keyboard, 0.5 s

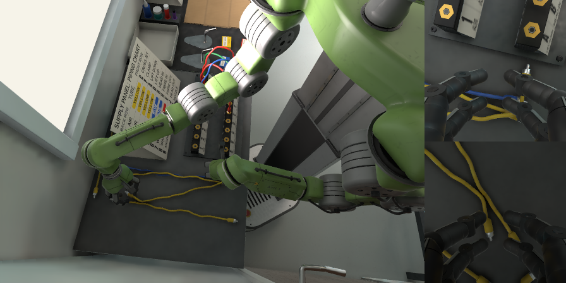R -272 910 180, 6 97 -25, -62 -16 -77, 18, tips 18 -17 147, 18 17 147, -18 17 146, -18 -17 147. L 46 912 276, -13 94 32, 99 10 12, 17, tips 19 17 146, 18 -17 147, -18 -17 147, -18 17 147. Base. Camera 1776, 3 92 39, 100 -3 0

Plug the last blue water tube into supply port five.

R> d6 r6 i6 q8 l6 x1 L> d35 r8 w24 k4 e7 l5
